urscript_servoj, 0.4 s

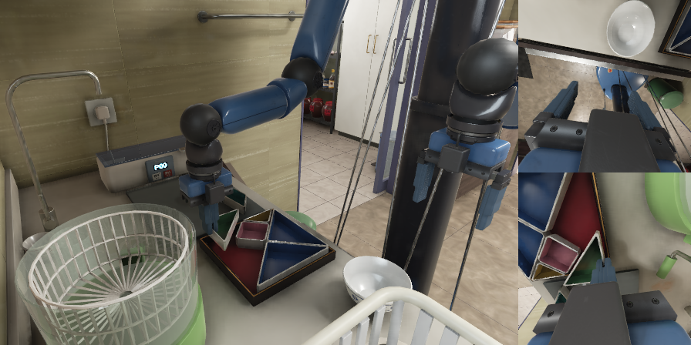R joints -13 23 67 0 -89 -77, 558 -104 76, 0 0 -100, 100 1 0, 2. L joints 4 -23 138 0 -114 -4, 275 230 186, 0 0 -100, 0 -100 0, 94. Torso joints 816. Base. Camera 800 427 473, -52 -74 -43, -82 58 -1
servoj([-0.2310, 0.3938, 1.1673, -0.0022, -1.5582, -1.3508]) # right
rq_move(248) # right
servoj([0.0719, -0.4081, 2.4006, -0.0002, -1.9927, -0.0720]) # left
rq_move(0) # left
set_torso([0.816])
set_base([0.000, 0.000, 0.0000])

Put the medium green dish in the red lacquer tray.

servoj([-0.2295, 0.4011, 1.1030, -0.0021, -1.5020, -1.3507]) # right
rq_move(254) # right
